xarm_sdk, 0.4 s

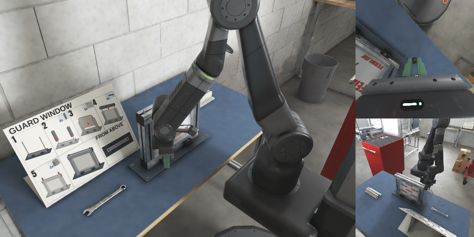R 360 204 889, 0 0 -100, -74 67 0, 12. Base. Camera -149 688 1608, 55 -58 -60, -72 -69 1
arm.set_servo_cartesian([360.1, 204.3, 889.2, -179.9, 0.2, -132.4])
arm.set_gripper_position(93)
base.move(0.0, 0.0, 0.0)

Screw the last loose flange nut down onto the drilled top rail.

arm.set_servo_cartesian([338.9, 200.9, 946.9, -180.1, -0.2, -102.9])
arm.set_gripper_position(0)
base.move(0.0, -0.1, 0.0)
